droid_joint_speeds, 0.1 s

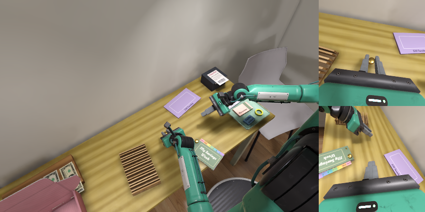R joints 15 27 -48 98 -129 41 -51, 512 -17 113, 33 70 -64, 94 -18 29, 0. L joints 0 19 -29 93 -11 -41 -141, 575 190 53, 76 -6 -65, -8 -100 0, 18. Torso joints 845. Base. Camera 134 478 983, 52 -31 -80, -59 -81 -6

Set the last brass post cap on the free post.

[0.01, 0.00, 0.00, 0.01, 0.00, 0.01, 0.01, 1.00, -0.38, 0.42, -0.25, 0.53, 0.16, 0.17, -0.15, 1.00, -0.006, 0.000, 0.000, 0.00]
